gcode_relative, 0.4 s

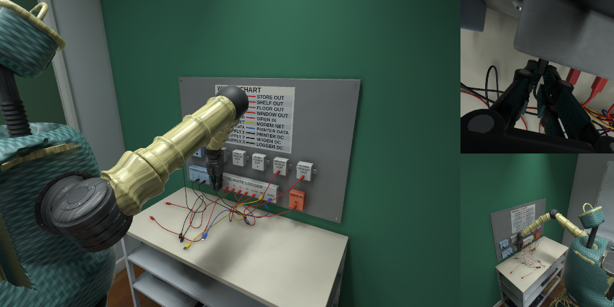R 846 16 123, 11 1 -99, 1 -100 -1, 12. Camera -180 -747 766, 79 52 -34, 54 -84 -2

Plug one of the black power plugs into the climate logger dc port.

G91 G1 X-0.6 Y-0.4 Z-0.1 A0.0 B0.0 C-0.3 S22.1
